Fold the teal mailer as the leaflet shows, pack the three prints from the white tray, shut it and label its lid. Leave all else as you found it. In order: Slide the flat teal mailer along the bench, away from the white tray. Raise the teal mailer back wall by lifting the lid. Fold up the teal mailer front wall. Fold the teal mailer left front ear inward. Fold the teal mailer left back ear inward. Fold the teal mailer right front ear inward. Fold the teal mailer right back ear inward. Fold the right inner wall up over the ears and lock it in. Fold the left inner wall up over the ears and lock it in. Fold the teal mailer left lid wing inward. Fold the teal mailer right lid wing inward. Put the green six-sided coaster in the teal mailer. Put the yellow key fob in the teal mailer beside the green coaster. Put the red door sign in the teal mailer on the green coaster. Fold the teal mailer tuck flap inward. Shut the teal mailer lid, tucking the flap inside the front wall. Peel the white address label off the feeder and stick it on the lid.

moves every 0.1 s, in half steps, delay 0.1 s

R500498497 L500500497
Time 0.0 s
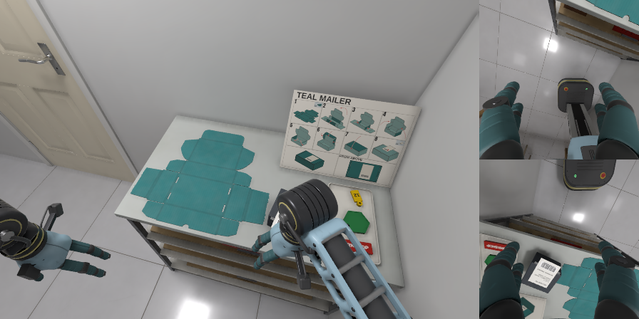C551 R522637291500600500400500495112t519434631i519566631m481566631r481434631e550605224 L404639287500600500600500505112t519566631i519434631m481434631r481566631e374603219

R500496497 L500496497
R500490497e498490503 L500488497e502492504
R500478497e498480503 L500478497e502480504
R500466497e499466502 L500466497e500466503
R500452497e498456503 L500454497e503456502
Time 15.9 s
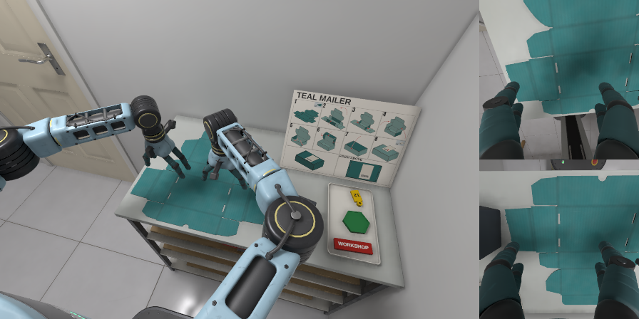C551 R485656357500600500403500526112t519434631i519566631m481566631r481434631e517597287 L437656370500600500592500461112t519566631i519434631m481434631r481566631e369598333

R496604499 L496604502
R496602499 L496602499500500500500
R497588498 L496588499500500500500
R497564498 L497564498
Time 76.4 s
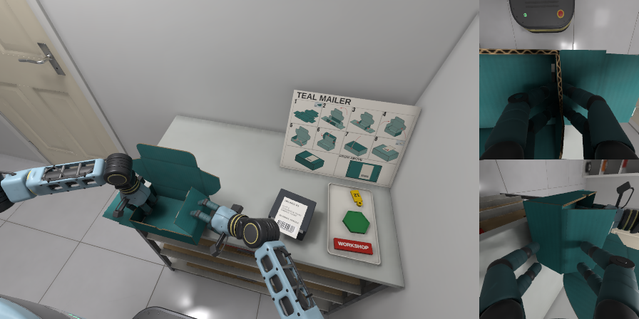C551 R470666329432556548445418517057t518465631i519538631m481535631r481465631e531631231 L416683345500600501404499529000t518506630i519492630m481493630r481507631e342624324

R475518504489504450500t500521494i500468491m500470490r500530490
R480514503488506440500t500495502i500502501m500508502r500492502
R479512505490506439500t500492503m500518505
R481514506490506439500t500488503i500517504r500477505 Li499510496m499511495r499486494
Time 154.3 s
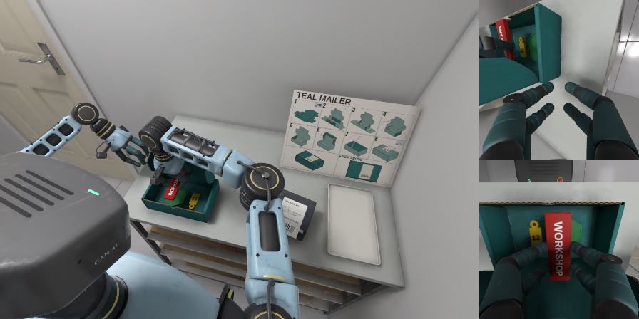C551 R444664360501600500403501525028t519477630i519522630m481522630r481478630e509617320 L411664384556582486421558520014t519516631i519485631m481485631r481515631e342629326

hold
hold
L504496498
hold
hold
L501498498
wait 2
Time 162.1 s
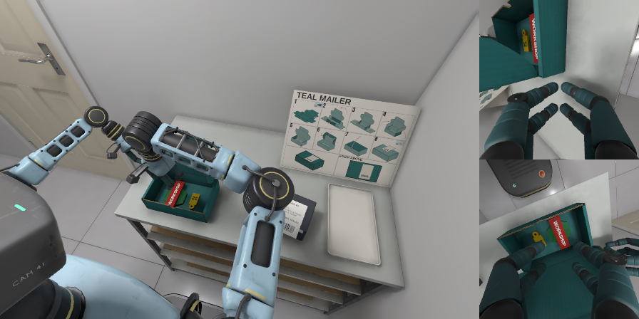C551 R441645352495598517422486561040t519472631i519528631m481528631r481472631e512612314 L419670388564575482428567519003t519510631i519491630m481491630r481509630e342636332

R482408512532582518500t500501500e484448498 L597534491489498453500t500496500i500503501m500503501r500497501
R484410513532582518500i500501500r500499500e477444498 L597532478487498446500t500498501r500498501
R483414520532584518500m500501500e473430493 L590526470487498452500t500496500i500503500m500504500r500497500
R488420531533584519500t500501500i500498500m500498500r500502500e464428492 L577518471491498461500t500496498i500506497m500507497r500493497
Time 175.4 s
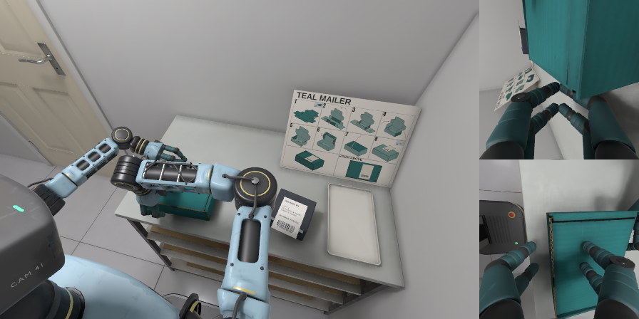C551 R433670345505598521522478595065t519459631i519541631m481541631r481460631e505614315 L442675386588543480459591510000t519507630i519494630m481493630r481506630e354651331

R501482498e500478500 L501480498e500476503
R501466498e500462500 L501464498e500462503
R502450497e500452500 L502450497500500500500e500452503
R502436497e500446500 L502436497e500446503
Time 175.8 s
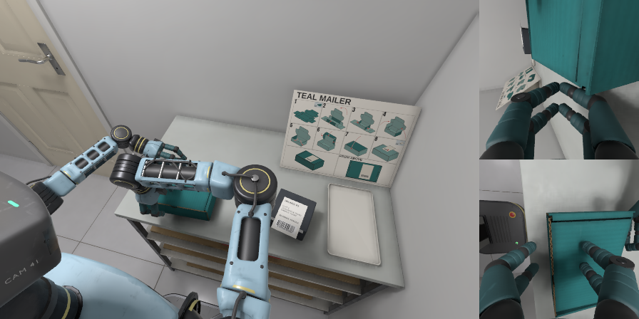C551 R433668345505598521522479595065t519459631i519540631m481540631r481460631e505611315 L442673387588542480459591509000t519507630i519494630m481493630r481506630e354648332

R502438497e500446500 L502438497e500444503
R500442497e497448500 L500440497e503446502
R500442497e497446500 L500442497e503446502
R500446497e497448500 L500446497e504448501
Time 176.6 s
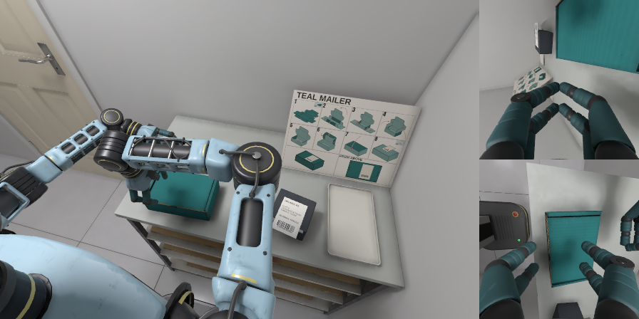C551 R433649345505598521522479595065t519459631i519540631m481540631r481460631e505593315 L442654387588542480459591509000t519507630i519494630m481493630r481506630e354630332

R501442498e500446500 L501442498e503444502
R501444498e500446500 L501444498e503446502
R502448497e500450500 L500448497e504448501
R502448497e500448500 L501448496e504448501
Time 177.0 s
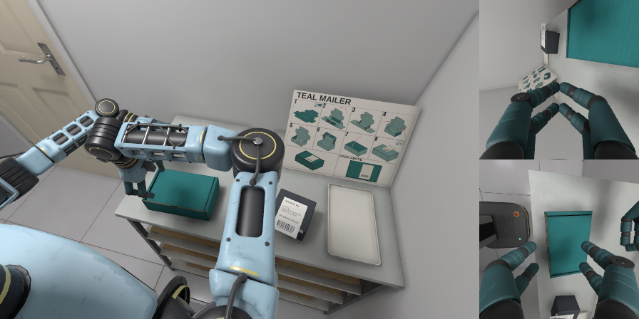C551 R433639345504598521522479595065t519459631i519540631m481540631r481460631e505584315 L442645387588542480459591509000t519507630i519494630m481493631r481506631e354621332

R502452497e499450502 L501452496e504448501
R501462498e497456500 L502462497e507452500
R501478498e497472500 L502476497
hold
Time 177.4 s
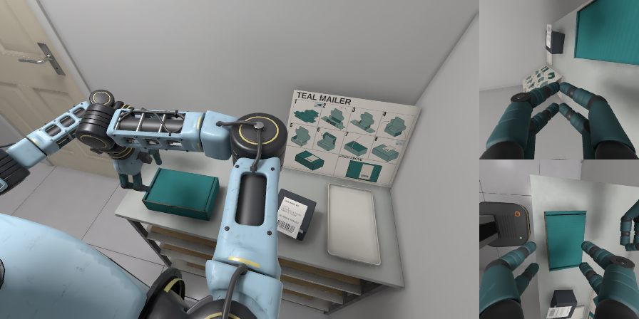C551 R433632345505598521522479595065t519459631i519540631m481540631r481460631e505576315 L442637386588542480459591509000t519507630i519494630m481493631r481506631e354612332

R502496497 Lm500503498
L501496498
hold
hold
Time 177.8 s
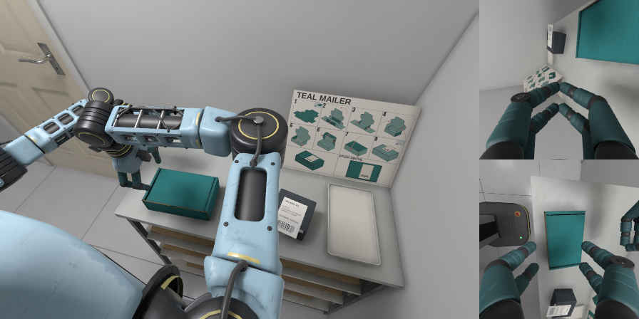C551 R433631345504598521522479595065t519459631i519540631m481540631r481460631e505574315 L442636387588542480459591509000t519507630i519494630m481493630r481506631e354611332

hold
B494496500
B482489500
R502498494500500500500 B468481500
B458476500
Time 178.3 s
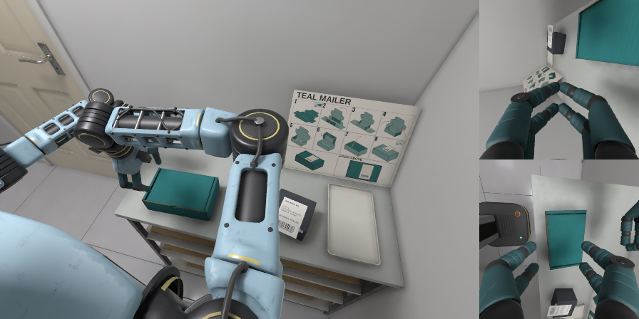C551 R434631343505598520522479595065t519459631i519540631m481540631r481460631e506574312 L443637385588542480459591509000t519507630i519494630m481493630r481506631e355610328

B454473500
R502496494 B457475500
B466480500
B480488500
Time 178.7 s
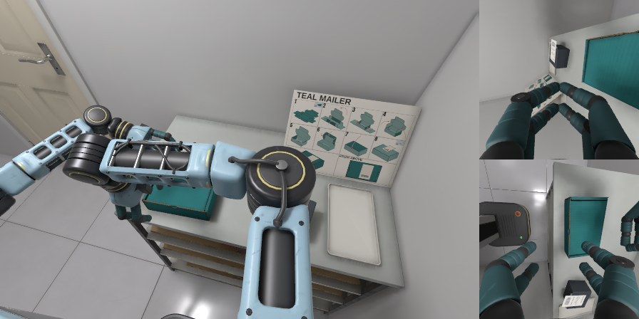C551 R440630320504598521522478595065t519459631i519540631m481540631r481460631e512574292 L449635362588543480459590510000t519507630i519494630m481493630r481506631e360611308

hold
hold
hold
hold
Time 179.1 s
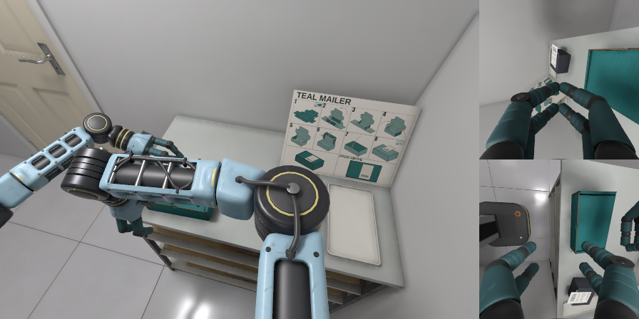C551 R442631316504598521522479595065t519459631i519540631m481540631r481460631e513574287 L451636358588542480459591509000t519507630i519494630m481493630r481506631e363610303

hold
Li500504499
hold
Li500504498r500497498
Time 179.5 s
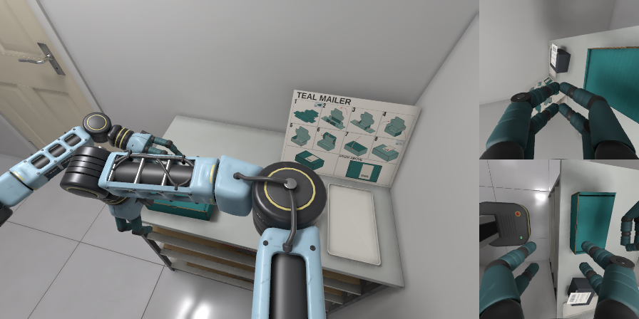C551 R441630316505598521522479595065t519459631i519540631m481540631r481460631e513574287 L450636358588542480459591510000t519507630i519494631m481493630r481506631e362610303

Li500504498
hold
Lr500497499
Lm500503499
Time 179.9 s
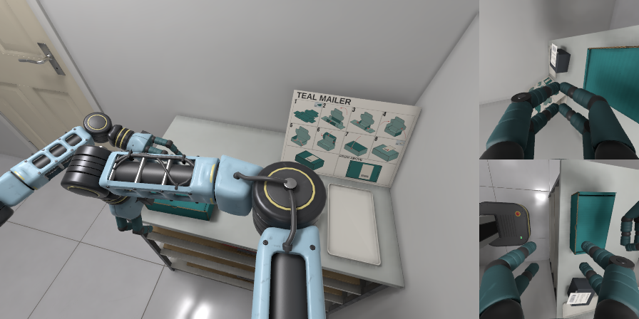C551 R441631316505598520522479595065t519459631i519540631m481540631r481460631e513574287 L450636358588542480459591509000t519507630i519494630m481493630r481506630e362610303

hold
R510508503510502497500t500503500i500497500m500497500r500504500 L500500500498494503500
R529528511533506489500t500507500i500490499m500490499r500510500 L496502502492484511500
R551548521557512479500t500502500i500498500m500498500r500502500 L492506504487472522500
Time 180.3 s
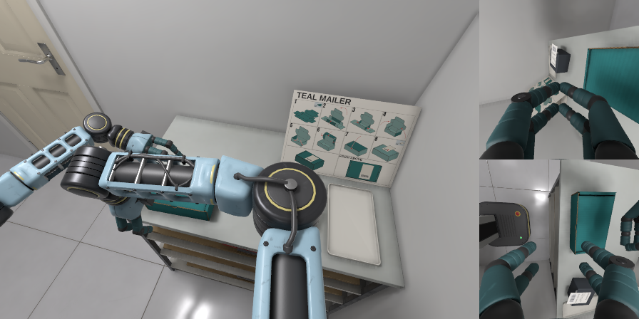C551 R442631316505598521522478595064t519460631i519540631m481540631r481460631e513574287 L450636358588543481458591509000t519507630i519494630m481493630r481506630e362610303

R565564529574516472500t500507500i500491499m500491499r500509500 L488508506482462529500
R576572534584518469500t500501500i500500501m500500501r500500501 L489508509481456533500
R582576536588518469500t500501500i500500501m500501500e465522505 L487510511479454534500
R588574531587518471500t500501500i500500501m500501500r500500501e462534505 L486510512477454535500i500503499
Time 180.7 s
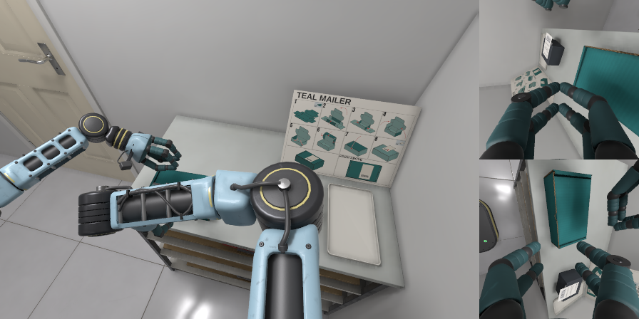C551 R451640322521582553523444579050t519466631i519533631m481533631r481467631e513574287 L449638360584554492446584492000t519507630i519494630m481493630r481506630e357608302

R594564523580514473500i500499500m500499500r500501500e462546502 L489510512477454535500
R602550508566512476500i500497499m500498500r500503499e486544500 L489510512477454535500m500504499
R612534494550510481500t500506499i500491498m500491499r500509498e510530497 L489510512479452537500i500503498
R623520479536508487500t500501500i500499500m500499500r500501500e542518493 L489510512479452537500
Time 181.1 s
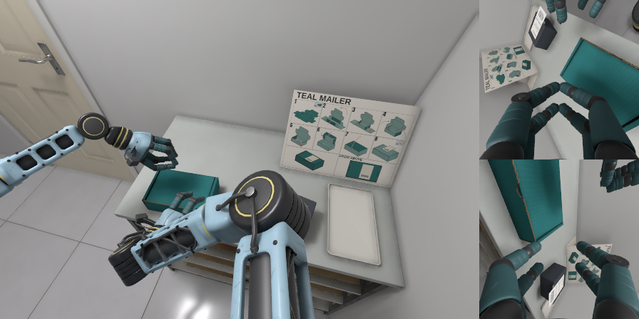C551 R466650327537547580517412544050t519467631i519533632m481533631r481467631e508580287 L446640362572569505436569467000t519507630i519494631m481493630r481506630e355603303

R635508466523504492500t500505500i500493499m500493499r500507499e587518481 L489510512479452537500
R643500457513502495500i500498500m500497500r500502500e630522462 L489510512477452535500
R648496450508502496500i500494499m500494499r500505499e659530438 L491510513477452535500
R652494448508504496500t500503500i500498500m500497500r500502500e665530416 L491510513477454535500
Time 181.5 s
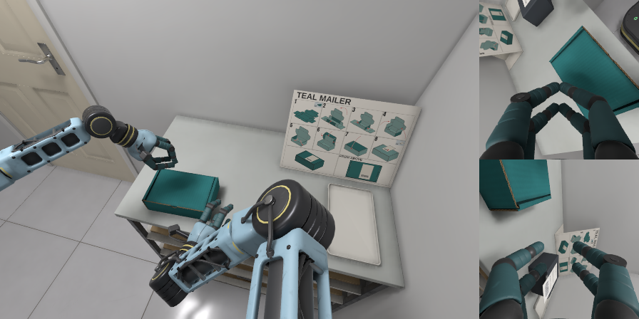C551 R487652323542531585513405528039t519472631i519527631m481527631r481473630e520583285 L444643365554583512436550442000t519507630i519494630m481493630r481507630e357599307

R650492447508504496500t500503499i500495499m500495499r500505499e662528392 L491510513477454535500
R643492450510504497500t500503500i500498501m500498501r500502501e647520379 L488510514479454537500
R627492455t500503500i500496500m500496500r500504500e623512374 L488512514479452537500
R598494466507502497500t500502501i500500501m500500501r500500501e588506396 L488512514479454537500
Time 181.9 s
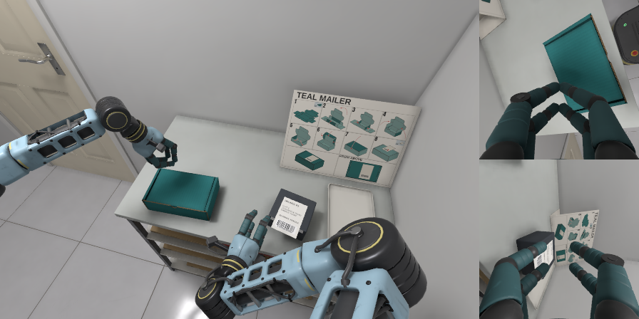C551 R512651316543527586512404525032t519475630i519523630m481523630r481477630e546587269 L442645368533594512446529421000t519507630i519494630m481493630r481507630e365596311

R558496480t500504500i500494499m500494499r500506499 L488512514479454537500
Rt500500501i500501500m500501500r500499500 L488512514479456534500
R505498496t500499500 L489510512482460529500
Rr500497501 L491508509487470522500
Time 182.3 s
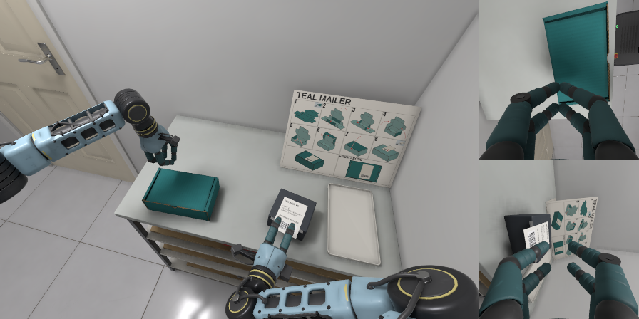C551 R524651311544525586512403522025t519478631i519520630m481520630r481480630e558588256 L439647370511599506465509407000t519507630i519494630m481493630r481507630e377594315

L495502504492482514500
hold
hold
hold
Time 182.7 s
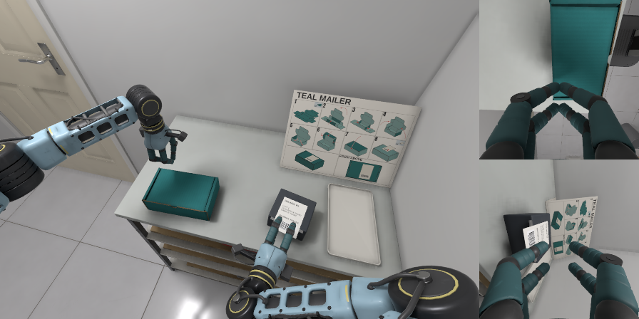C551 R525651311544525586512403522030t519477631i519522631m481522631r481477631e558588256 L438648371500600500478500402000t519507630i519494630m481493630r481507630e384592316

R498500499
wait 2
L498500499
R498498499 L496500499
hold
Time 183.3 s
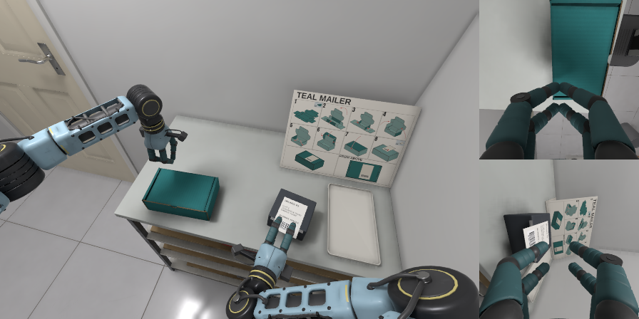C551 R525651311544525586512403522030t519477631i519523631m481523631r481477631e558588256 L438648371500600500478500402000t519507630i519494630m481493630r481507630e384592316

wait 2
R498500499 Li500504499
hold
R498502499
R496524492504500498500e495528497
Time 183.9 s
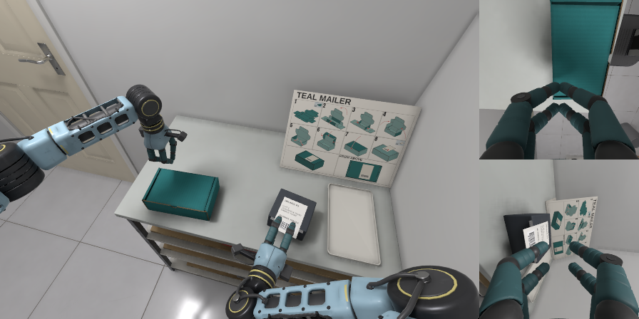C551 R524651312544525586512403522030t519477631i519523631m481523631r481477631e558588256 L438648371500600500478500402000t519507630i519494630m481493630r481507630e384592316

R494550488509500494500t500501500r500501500e488562489
R492576484513500492500e481588482
R493586485513498492500t500502500i500498501m500498501r500502500e476596475 Lm500503498
R499574494512498494500t500503499i500496499m500496499r500505498e480578473
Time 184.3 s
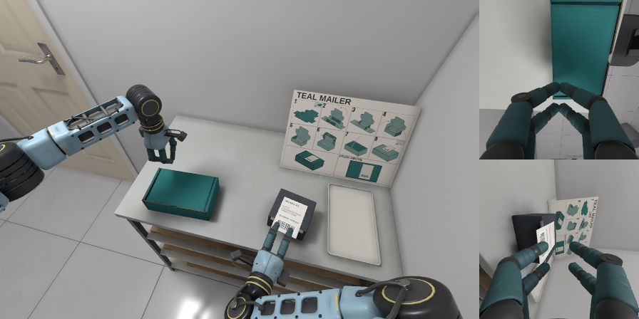C551 R524659310545519587509402517029t519477631i519523631m481523631r481477631e556596255 L438648372500600500478500402000t519507630i519494631m481493630r481507630e384592316

R505556506508498496500t500503500i500498500m500497500r500503500e486556475
R511530515t500503499i500497499m500496499r500504499e495530479
R512514521t500502501i500498501m500498501r500502501e500514483 Lm500503499
R512504521500500500500t500501500i500498500m500498500r500502500e504506488
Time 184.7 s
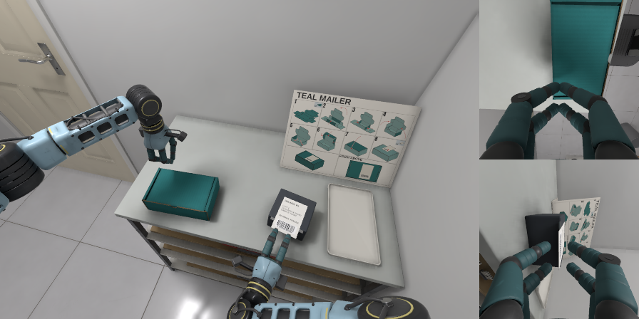C551 R524668312545514588506401512023t519481630i519520630m481519630r481481630e553607251 L438648371500600500478500402000t519507630i519494631m481493630r481507630e384592316

R513500524t500505499i500492498m500493498r500507498e504502491
R511498523t500501500i500499500m500499500r500501500
R511498523t500503499i500495499m500495499r500505499
R508498516t500501501i500500501m500500501r500500501
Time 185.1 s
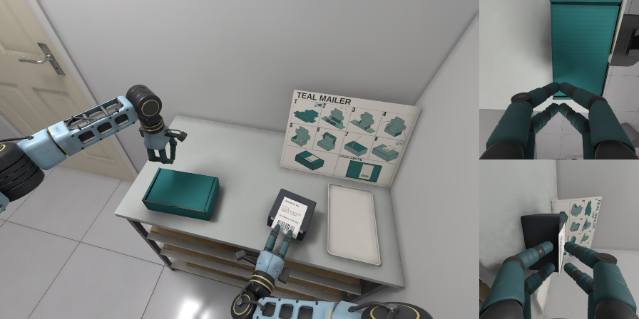C551 R527668316545514588506401512016t519483630i519515630m481515630r481485630e554608249 L438648371500600500478500402000t519507630i519494631m481493630r481506630e384592316

Rt500502499i500497499m500497499r500503499
Rt500501501i500501501m500501501r500499501 Li500503498
Rt500502499i500497499m500497499r500503499
Rt500501501i500499501m500499501r500501501
Rt500504501i500497501m500497501r500503501 Lm500504499
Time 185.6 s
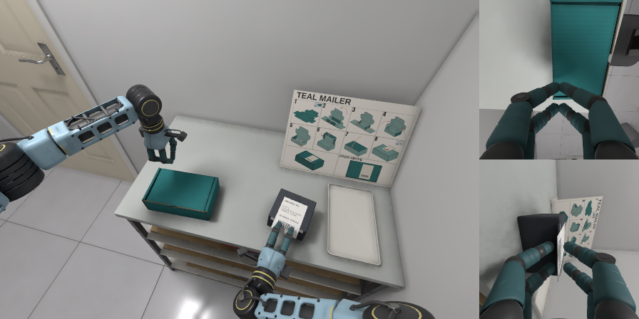C551 R528668317545514588506401512011t519486630i519513630m481513630r481487630e554607249 L438648371500600500478500402000t519507630i519494630m481493630r481506630e384592316

Rt500503501
Rt500505500i500496500m500496500r500504500
Rt500506500i500495500m500495500r500505500
Ri500495500m500495500r500505500 Lr500496498
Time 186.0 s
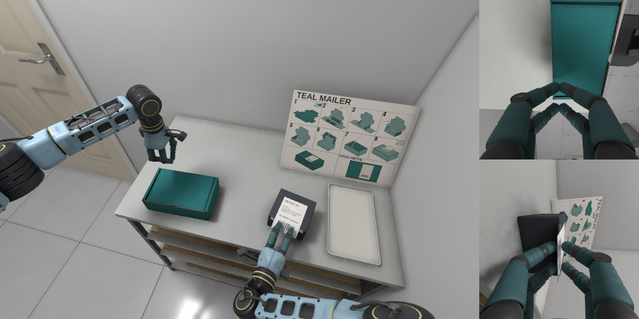C551 R528668317545514588506401512004t519490631i519510631m481510631r481490631e554607249 L438648372500600500478500402000t519507630i519494630m481493631r481507630e384592316

Rt500505500i500496500m500496500r500504500
Rt500502499i500499499m500499499r500501499
Rt500505497i500493496m500493496r500507496
Rt500509495i500486493m500487493r500513493
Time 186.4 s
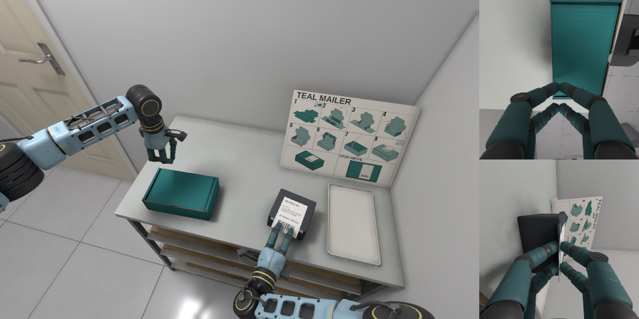C551 R528668317545514588506401512000t519494631i519508631m481508631r481493631e554607249 L438648371500600500478500402000t519507630i519494630m481493631r481506630e384592316

Rt500510494i500484492m500484492r500515492
Rt500510495m500485493
Rr500514493
Rt500509496i500486493
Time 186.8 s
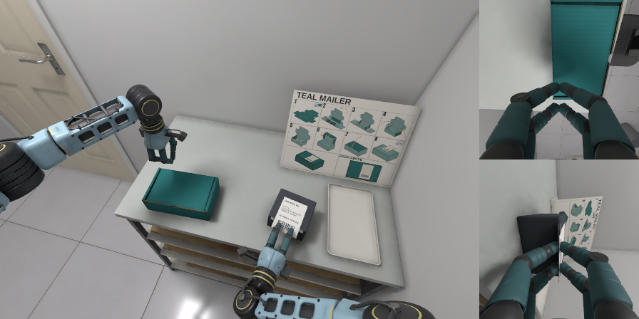C551 R528668318545514588506401512000t519495630i519507630m481506630r481494630e554607249 L438648372500600500478500402000t519507630i519494630m481493631r481506630e384592316

R496492495
R494476488e510498483
R490454483e520490472
R487430476497500500500
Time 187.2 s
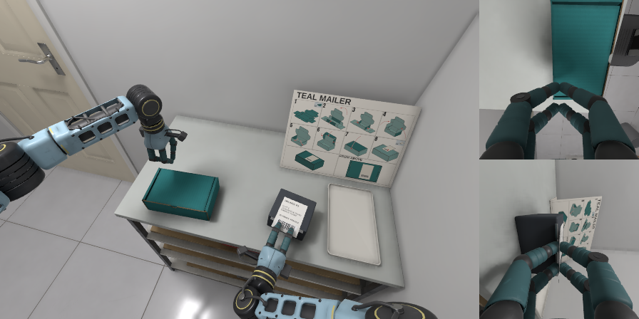C551 R527666317545514588506401513000t519495630i519507630m481506630r481494630e554607249 L438649372500600500478500402000t519507630i519494630m481493631r481506630e384592316

R479416481496500502500 Lr500497499
R463420493496498502500
R440436509496494502500 Lm500503499
R412462524497492500500e471510548 Lm500503498
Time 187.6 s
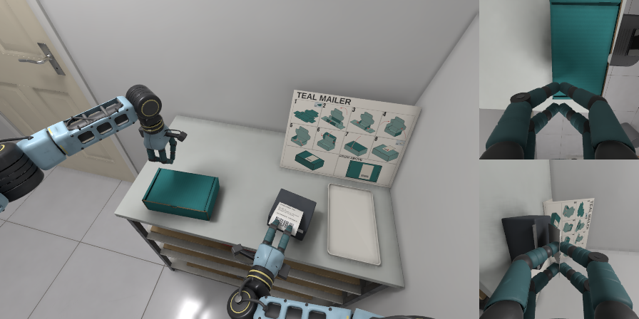C551 R523654314544517588508401515000t519495630i519507630m481506630r481494630e559603244 L438648371500600500478500402000t519507630i519494630m481494631r481507631e384592316

R392482534499490502500e450526567
R381496540500488500500e435534574
R378500544500488500500e427536571
R378500544498488499500e422534565 Lm500503499
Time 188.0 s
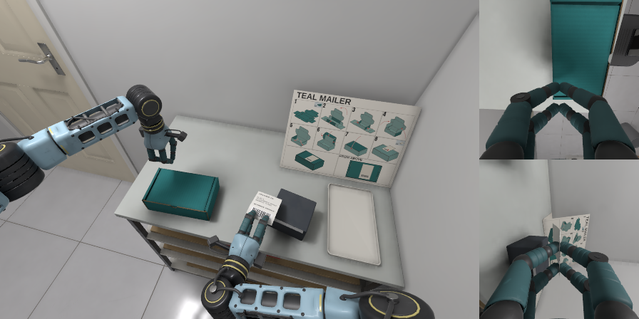C551 R506651320539518590507402516000t519495630i519507630m481506630r481494630e552606253 L438649372500600500478500402000t519507630i519494630m481493630r481507631e384592316

R379502542499488502500e421530559
R379502542499488502500e417528554
R378502541499486502500e415524548
R379500542497486500500e413520544 Li500504499
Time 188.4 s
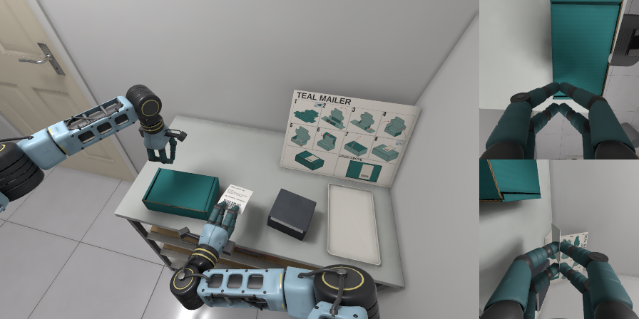C551 R486651328534518592506402517000t519495630i519507630m481506630r481494630e539612263 L438649372500600500478500402000t519507630i519494630m481493630r481507631e384592316

R379500542497486500500e411516540
R379502542497488500500e409514536
R379504542497488500500e405512531
R378506544496488502500e401508525 Lr500496498
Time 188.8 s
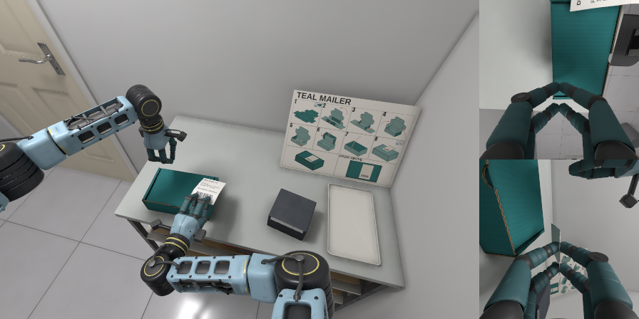C551 R466652335528519594505402519000t519495630i519507630m481506630r481494630e524615270 L438649372500600500478500402000t519507630i519494630m481493630r481507631e384592316

R394512542496488502500
R428524540493490503500
R465528529493494503500
R488522516
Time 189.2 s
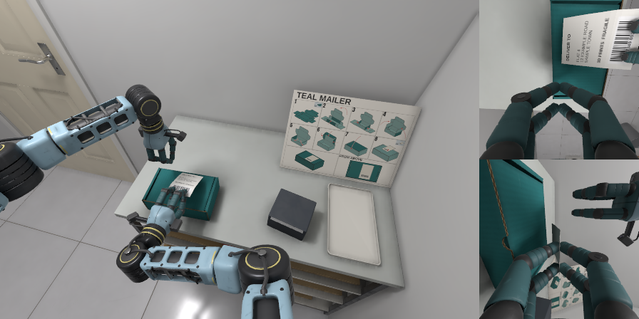C551 R450654343523522595504402521000t519495630i519507630m481506630r481494630e508617273 L437649372500600500478500402000t519507630i519494631m481493630r481506630e384592316

hold
R503504500499498502500
hold
hold
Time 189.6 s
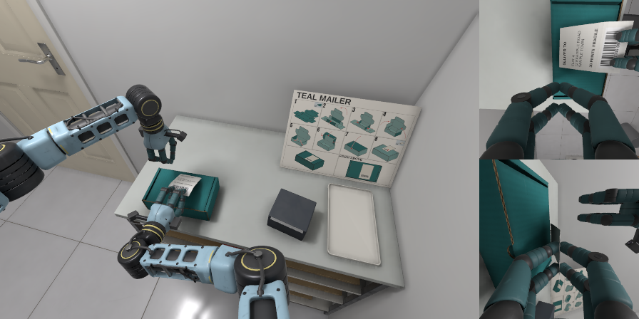C551 R449657344521524595505403523000t519495630i519507630m481506630r481494630e506617273 L438649372500600500478500402000t519507630i519494631m481493630r481506630e384592316

R501498498
hold
hold
R502496497
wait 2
Lr500497499
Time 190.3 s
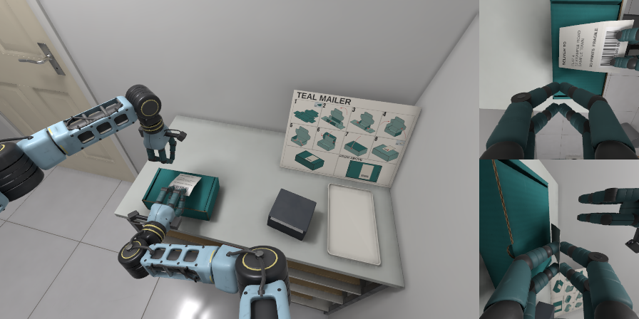C551 R449657344521524595505403523000t519495630i519507630m481506630r481494630e507617273 L437649372500600500478500402000t519507630i519494631m481493630r481506630e384592316

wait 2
R501508496 L518506488i500503498
R501516496 L536516481
R500524493 L553526474
R500528493500498500500 L561534470500498500500i500503499
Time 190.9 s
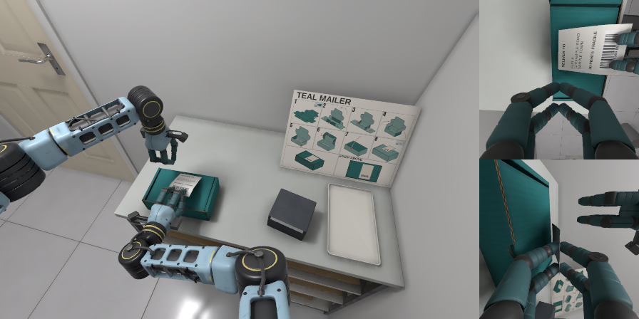C551 R449658344521524595505403523000t519495630i519507630m481506630r481494630e507617273 L439650371500600500478500402000t519507630i519494630m481493630r481506630e385593316

R499526492 L558542473
R500524493 L555546478
L546546484
L536544487
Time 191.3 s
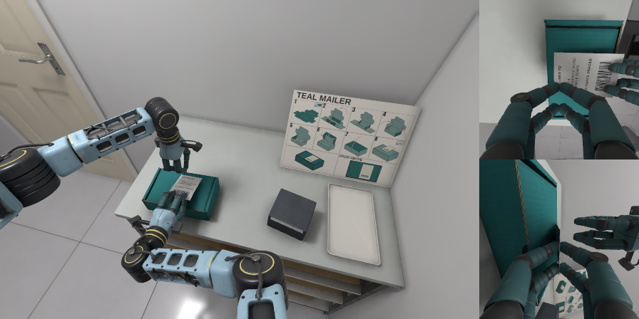C551 R449662343520524595505403523000t519495630i519507630m481506630r481494630e505619271 L449656367500600500479499402000t519507630i519494630m481493630r481506630e392595315

L524542490
L512540494
R500500500 L503542495
L500540497
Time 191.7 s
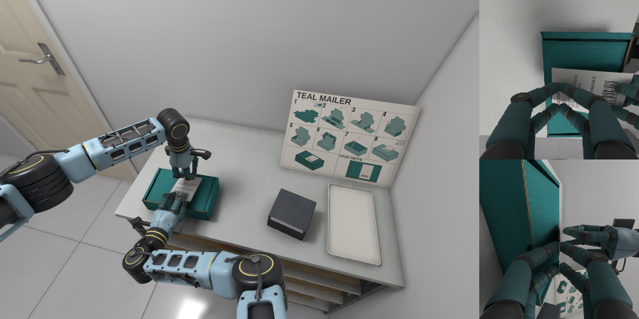C551 R449663343520524595505403524000t519495630i519507630m481506630r481494630e505620271 L454663365500600499479499402000t519507630i519494630m481493630r481506630e398598314

L500528497
R500498500 Lt500496499i500506498m500506498r500493498
Lt500491497i500512495m500512495r500487494
Lt500487494i500518491m500518491r500481490
